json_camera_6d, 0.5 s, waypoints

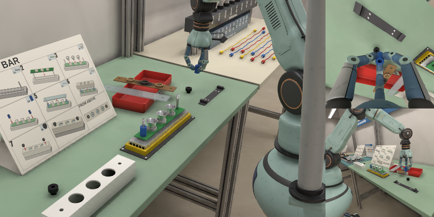R 134 -160 1519, -5 89 46, -50 38 -78, 15, tips 0 -15 146, 14 8 146, -13 7 146. Base. Camera 647, 5 -89 -45
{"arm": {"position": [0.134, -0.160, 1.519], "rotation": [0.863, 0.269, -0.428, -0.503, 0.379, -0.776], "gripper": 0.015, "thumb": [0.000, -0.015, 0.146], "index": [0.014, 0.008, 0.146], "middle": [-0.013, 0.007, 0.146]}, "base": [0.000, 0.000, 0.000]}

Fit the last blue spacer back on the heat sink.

{"arm": {"position": [0.064, -0.104, 1.330], "rotation": [0.863, 0.264, -0.430, -0.502, 0.372, -0.781], "gripper": 0.000, "thumb": [0.000, -0.010, 0.144], "index": [0.007, 0.004, 0.142], "middle": [-0.007, 0.004, 0.143]}, "base": [0.000, 0.000, 0.000]}
